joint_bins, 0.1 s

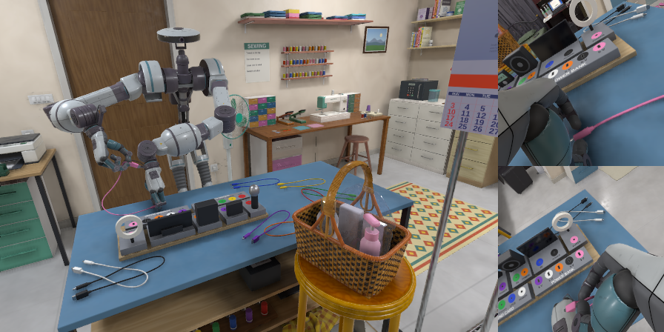R joints 46 73 -28 104 83 -63 83, 676 -418 212, 8 76 -64, 66 -52 -54, 0, tips 24 46 133, 28 67 136, 9 56 79. L joints 83 -10 -94 68 30 -82 93, 683 -344 0, 0 -1 -100, -99 -11 0, 8, tips 24 -38 133, 26 -79 135, 9 -54 92. Torso joints 519. Base. Camera 1830 -459 576, -84 42 -35, 46 89 -4

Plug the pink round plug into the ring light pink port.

128 128 128 128 128 128 128 0 128 128 128 128 128 128 128 128 128 128 128 128 128 128 128 128 4 128 128 128 128 128 128 128 128 128 128 128 128 128
